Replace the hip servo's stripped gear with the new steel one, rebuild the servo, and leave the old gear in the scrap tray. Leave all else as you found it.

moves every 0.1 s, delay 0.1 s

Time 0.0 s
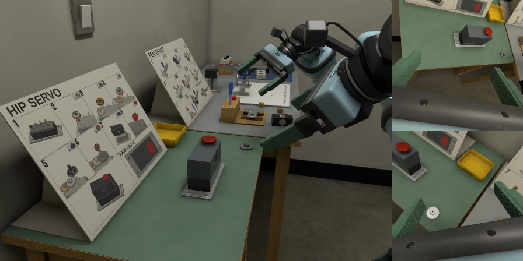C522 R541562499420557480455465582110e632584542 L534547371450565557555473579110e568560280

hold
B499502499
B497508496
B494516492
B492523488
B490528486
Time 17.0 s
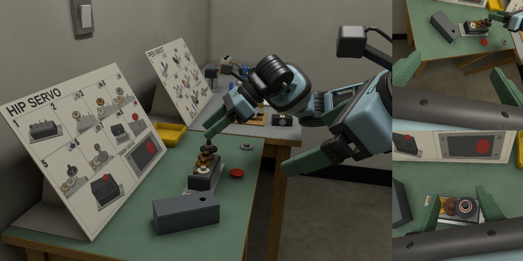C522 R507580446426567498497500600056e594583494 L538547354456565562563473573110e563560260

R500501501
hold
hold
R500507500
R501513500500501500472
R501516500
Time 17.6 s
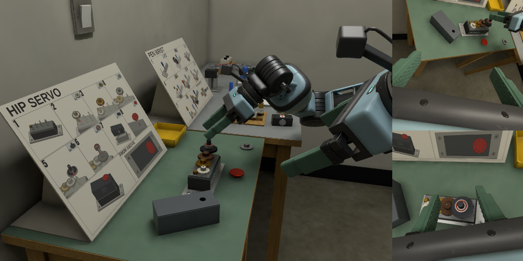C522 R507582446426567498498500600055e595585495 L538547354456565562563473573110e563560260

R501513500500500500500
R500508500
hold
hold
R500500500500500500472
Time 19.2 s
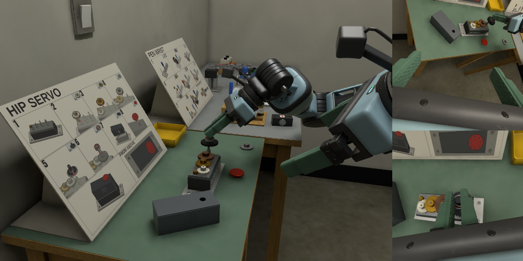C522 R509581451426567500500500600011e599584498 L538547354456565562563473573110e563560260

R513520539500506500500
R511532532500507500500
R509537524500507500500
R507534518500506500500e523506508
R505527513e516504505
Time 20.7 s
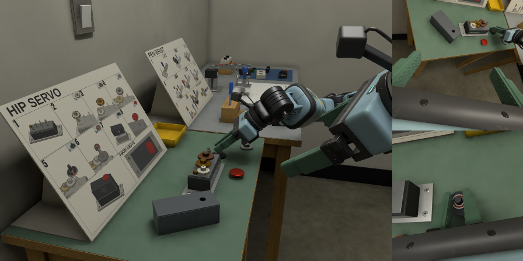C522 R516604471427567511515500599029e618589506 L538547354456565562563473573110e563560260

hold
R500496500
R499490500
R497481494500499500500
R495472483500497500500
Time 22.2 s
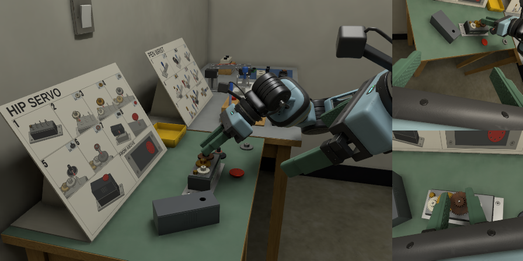C522 R505591439426567496495500600025e594589490 L538547354456565562563473573110e563560260

hold
hold
hold
hold
R500499501500500500475
hold
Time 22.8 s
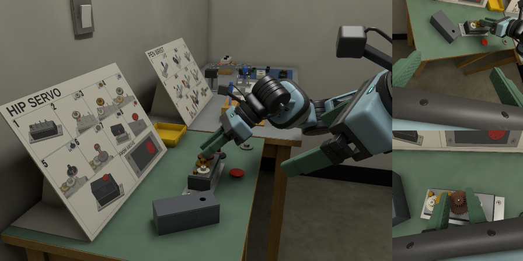C522 R505591439426567496495500600016e594589490 L538547354456565562563473573110e563560260

hold
R500500500
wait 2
R500495500
R500489501
R496482506500501500500
R491480515500502500500
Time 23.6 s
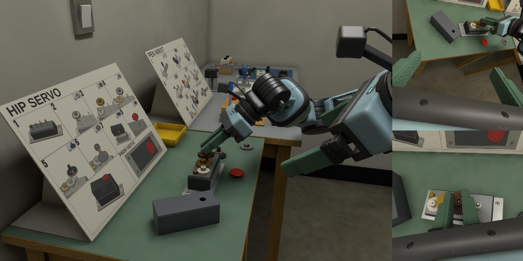C522 R505588439426567496494500600014e593587490 L538547354456565562563473573110e563560260

R482487533501505501500
R477501543500506500500
R474505548500507501500
R474505549500507501500
R474506549500507500500
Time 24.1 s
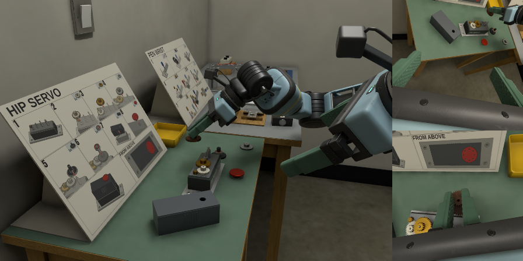C522 R494585458426567503504500600014e594583494 L538547354456565562563473573110e563560260

R474507549500507500500
R474507549501507501500
R474507549501507501500
R474507548500508500500
R474508547500508500500
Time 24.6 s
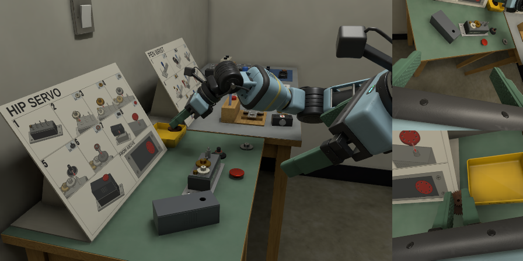C522 R480589485427567513517500599014e590579494 L538547354456565562563473573110e563560260

R476507544501507501500
R479506540501506501500
R485507528
R492507514500502500500
R497504504
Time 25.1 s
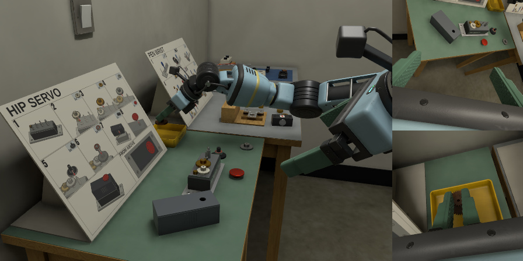C522 R470593505429567520527500596014e584574490 L538547354456565562563473573110e563560260

R499501501
hold
hold
R501507498
R503514497
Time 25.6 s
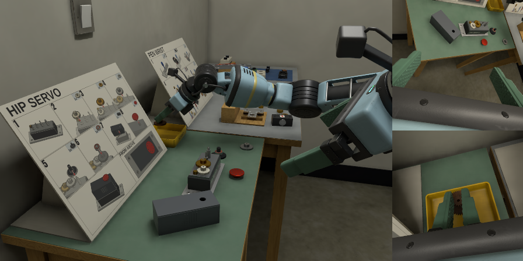C522 R469595505429567520527500596014e584574489 L538547354456565562563473573110e563560260

R504520496
R504521496
R503519497
R501514499
R501508499
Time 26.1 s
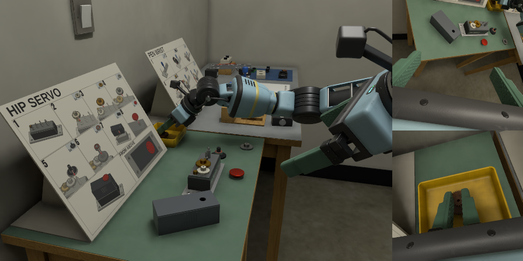C522 R471605504429567520527500596014e587579489 L538547354456565562563473573110e563560260

hold
R500500500
hold
R500500500500500500516
hold
hold
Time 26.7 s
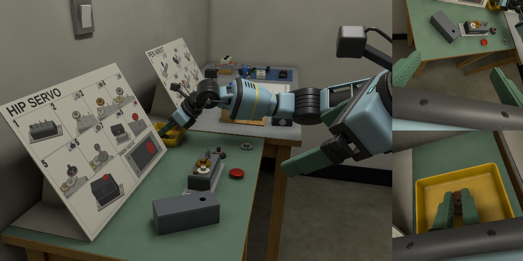C522 R471606503429567520527500596024e587580489 L538547354456565562563473573110e563560260

hold
R500499500
R500494500
R501488500
R508480498
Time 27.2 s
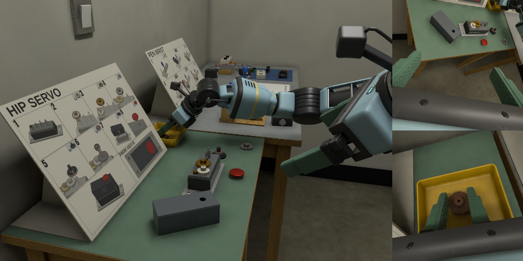C522 R471603503429567520527500596030e587579490 L538547354456565562563473573110e563560260

R517477495
R531484491500501500500
R543495488500501500506
R549501487
R550501487499501500514
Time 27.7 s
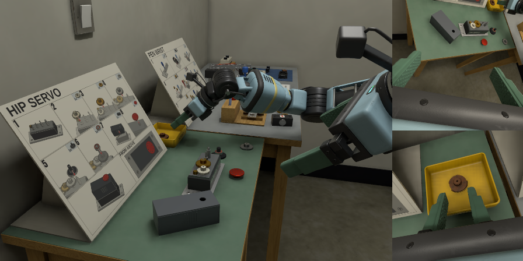C522 R489596499428566521528500596036e601582501 L538547354456565562563473573110e563560260

R549501487
R550501486500501499510
R550501486e536495519
R550501487
R549501487499501499500
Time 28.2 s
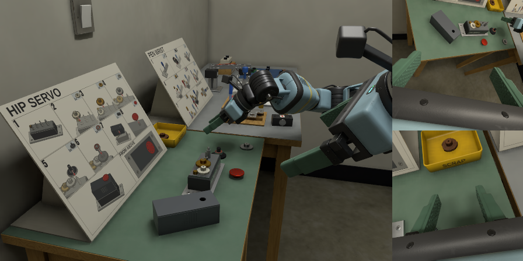C522 R516596491429566523530500595056e621582511 L538547354456565562563473573110e563560260

R549501487
R545500488
R540501490500501500500
R527504493
R514506496
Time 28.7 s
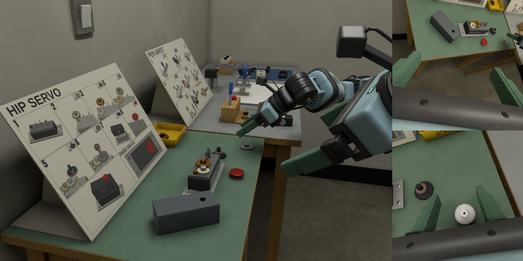C522 R537597485429566524531500595056e637576517 L538547354456565562563473573110e563560260

R505504498
hold
hold
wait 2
R500504501
R500509501500500500490
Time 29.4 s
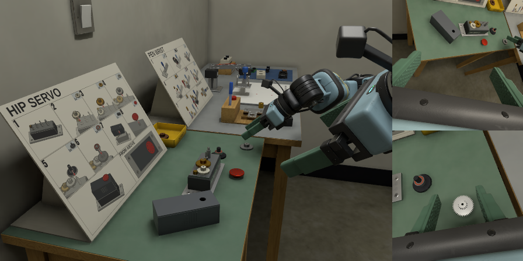C522 R539599485429567523531500595056e638576517 L538547354456565562563473573110e563560260

R500514501
R500517501500500500473
R500515501
R501511500
R500506500
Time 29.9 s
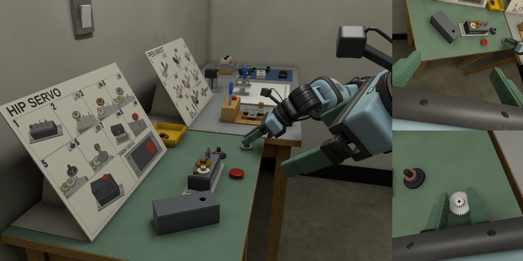C522 R539606485429567524532500595028e640578517 L538547354456565562563473573110e563560260

hold
hold
R500500500500500500472
hold
hold
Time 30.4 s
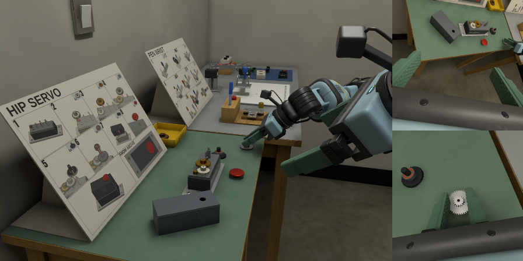C522 R538606486429567524532500595015e640578517 L538547354456565562563473573110e563560260

hold
hold
hold
R500494500
R498487497e495495502
R491481487500497500500
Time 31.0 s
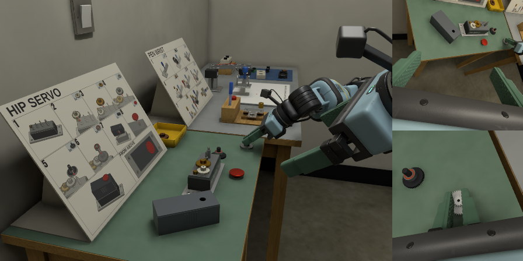C522 R538604485429567524532500595014e639577517 L538547354456565562563473573110e563560260

R483478476500494500500
R477477468500492500500
R473474464500491500500
R472474462500491500500
R473475462500490500500
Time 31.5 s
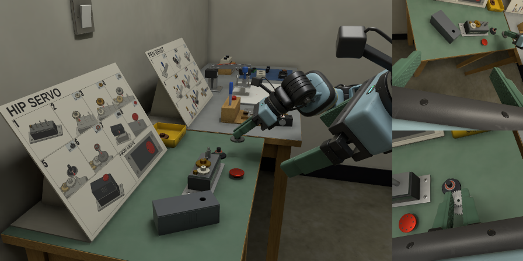C522 R526591469427567514518500598014e619584509 L538547354456565562563473573110e563560260

R472478461500490500500
R471482460499490501500
R470489458499491501500
R471495458500491500500
R475499464500492500500
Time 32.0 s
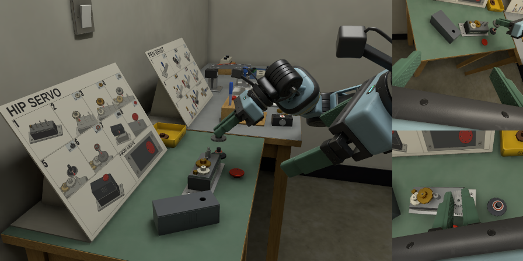C522 R511583447426567500500500600014e597586495 L538547354456565562563473573110e563560260

R481501472500494501500
R489506484
R496509493
R499507498
R500502500
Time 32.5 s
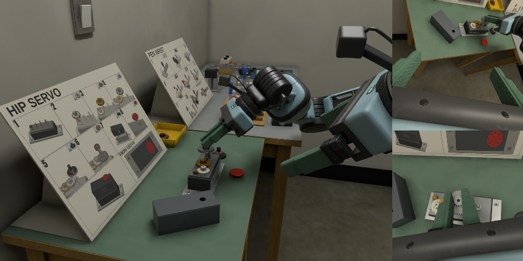C522 R505586439426567496495500600014e593587490 L538547354456565562563473573110e563560260

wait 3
R500501500
R500502500
R500504500e501498503
R500505500500499500500e502499503
R500504500
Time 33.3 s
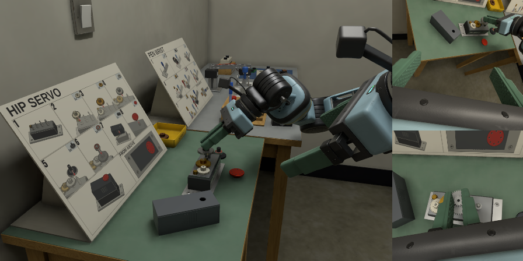C522 R505587439426567497495500600014e593587491 L538547354456565562563473573110e563560260

hold
hold
hold
R500503500
R500507500
R500508500
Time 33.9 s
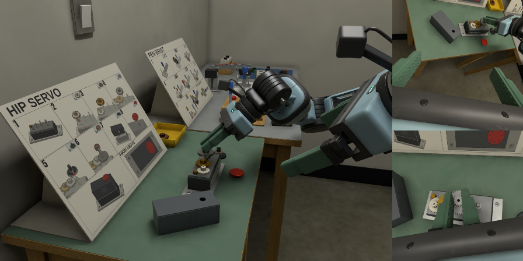C522 R505589439426567496494500600014e594588491 L538547354456565562563473573110e563560260

R500507500
R500504500
hold
hold
R500502500500500499515
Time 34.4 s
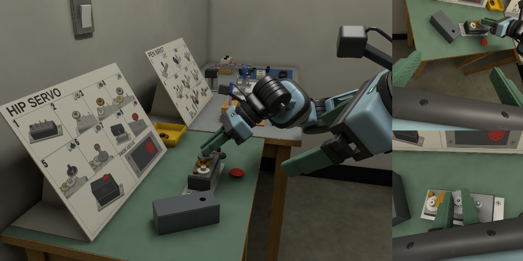C522 R505591439425566496494500600014e595589491 L538547354456565562563473573110e563560260

R500502500500500499514
hold
hold
R500500500
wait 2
R500493500
R501486503500501500500
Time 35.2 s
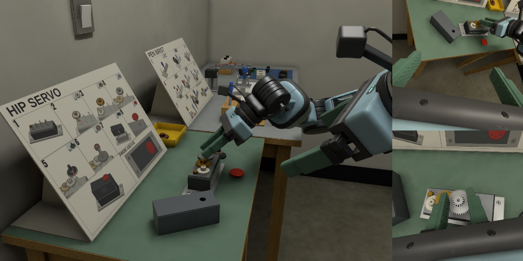C522 R505591439426567496494500600028e594588491 L538547354456565562563473573110e563560260

R506485519500503500500
R512491537500506500505
R516496549500508500500
R517502553500509500527
R516513549500509500500
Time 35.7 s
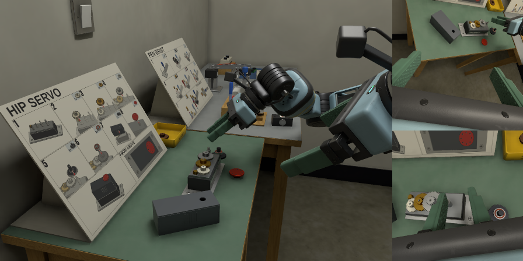C522 R511586458426567504505500600047e604585501 L538547354456565562563473573110e563560260

R514522541500509500500
R509522527500506500500
R504516514500503500500
R501509505
hold
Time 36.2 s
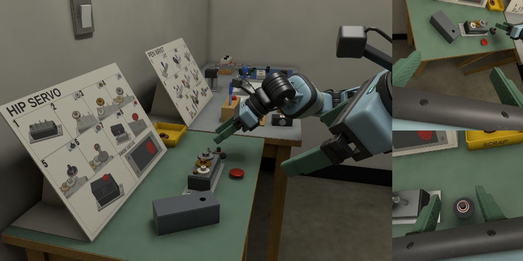C522 R516595471426567511515500599056e615586506 L538547354456565562563473573110e563560260

hold
hold
R500504500
R500509500500500500491
R500515500
R500517500500500500475
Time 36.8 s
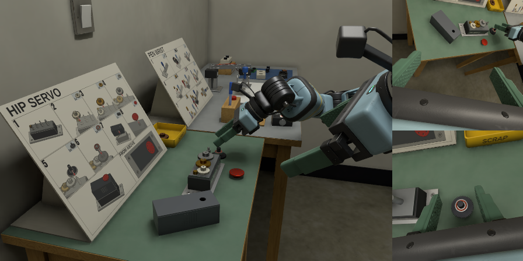C522 R516599471426567511515500599047e616588506 L538547354456565562563473573110e563560260

R501515500
R501510500
R500506500
hold
hold
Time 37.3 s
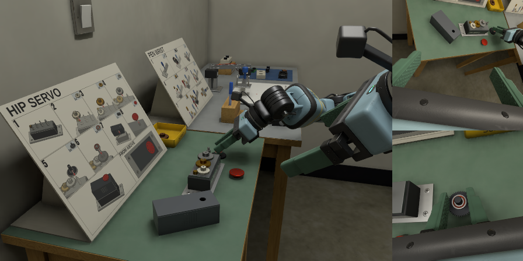C522 R516604471426567511515500599028e618589506 L538547354456565562563473573110e563560260

R500500500500500500472
hold
hold
hold
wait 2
R500494500
